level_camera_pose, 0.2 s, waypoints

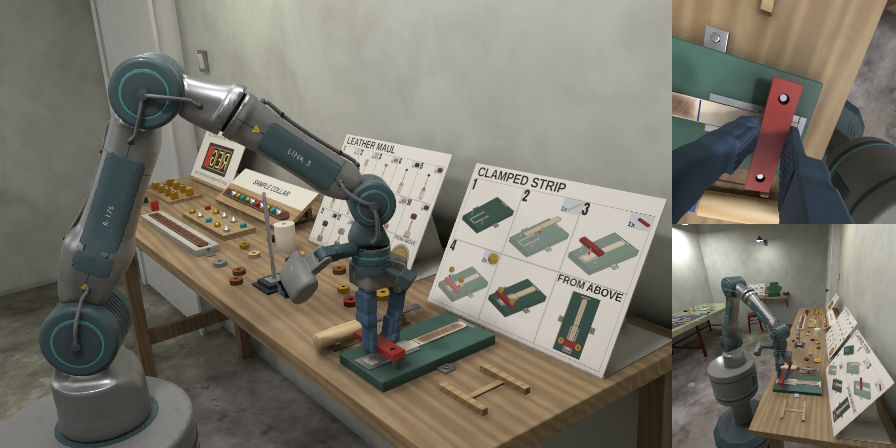R 12 559 1079, -6 100 -4, -84 -7 -53, 25. Camera 1434, -3 30 95, 100 9 0
R503640520494600496416493447025

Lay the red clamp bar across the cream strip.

R503642520493600496416492447015
